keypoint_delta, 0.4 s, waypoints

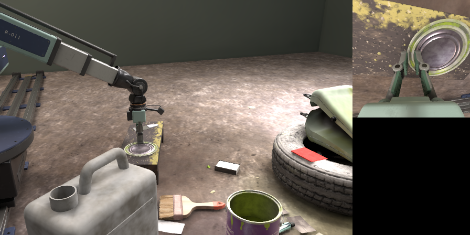R -158 542 1204, 1 100 -7, 19 -7 -98, 13. Base. Camera 654, 0 35 94, 100 1 0

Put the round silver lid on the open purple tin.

R508471488501500496499501505
